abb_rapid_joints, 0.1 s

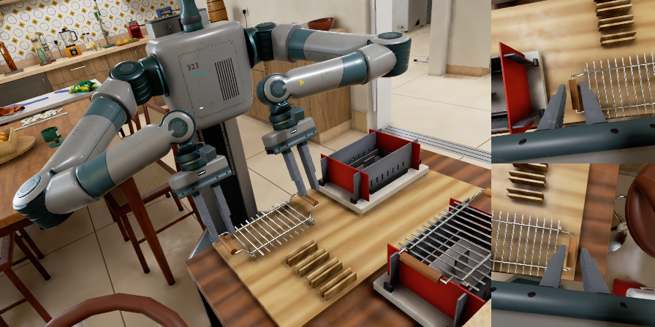R joints 64 46 -63 129 -117 101 70, 544 -212 846, 29 2 -96, 7 -100 0, 28. L joints 84 21 -89 122 66 -96 103, 538 33 847, 33 3 -95, 7 -100 0, 28. Torso joints 615. Camera 1137 -343 1332, -82 31 -48, 45 87 -20
T_ROB_R: MoveAbsJ [64.2,45.7,-63.5,129.2,-116.5,101.4,69.8], vmax, fine, tool0;
T_ROB_R: g_MoveTo 28.3;
T_ROB_L: MoveAbsJ [84.0,21.2,-89.3,121.8,65.7,-96.4,103.1], vmax, fine, tool0;
T_ROB_L: g_MoveTo 27.6;
Set_torso [614.8];

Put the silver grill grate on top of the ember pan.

T_ROB_R: MoveAbsJ [63.7,45.7,-63.8,129.1,-117.2,101.0,69.7], vmax, fine, tool0;
T_ROB_L: MoveAbsJ [83.5,21.3,-89.7,121.8,65.0,-96.1,103.0], vmax, fine, tool0;
